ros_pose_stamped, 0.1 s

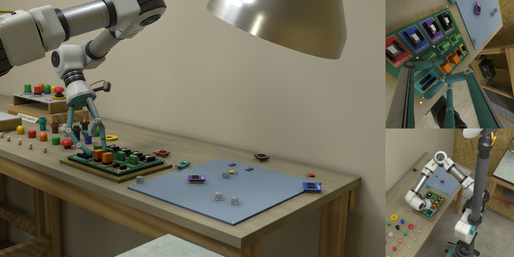R 390 -137 52, -7 -59 -80, -86 -37 35, 52, tips 0 -27 199, -38 -22 123, -23 14 200. Base. Camera -448 -1244 418, 72 66 -22, 67 -74 2
pose: {position: {x: 0.3904, y: -0.1366, z: 0.0522}, orientation: {x: 0.817, y: -0.483, z: 0.129, w: 0.288}}
gripper: {position: 0.0524}
thumb: {thumb_x: 0.0000, thumb_y: -0.0269, thumb_z: 0.1992}
index: {index_x: -0.0382, index_y: -0.0222, index_z: 0.1228}
middle: {middle_x: -0.0230, middle_y: 0.0137, middle_z: 0.1998}
base: {forward: 0.0000, left: 0.0000, turn_left: 0.000}

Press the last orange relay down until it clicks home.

pose: {position: {x: 0.3807, y: -0.1387, z: 0.0693}, orientation: {x: 0.815, y: -0.537, z: 0.082, w: 0.202}}
gripper: {position: 0.0521}
thumb: {thumb_x: 0.0000, thumb_y: -0.0273, thumb_z: 0.1989}
index: {index_x: -0.0377, index_y: -0.0222, index_z: 0.1231}
middle: {middle_x: -0.0227, middle_y: 0.0135, middle_z: 0.1997}
base: {forward: -0.0001, left: 0.0000, turn_left: 0.000}
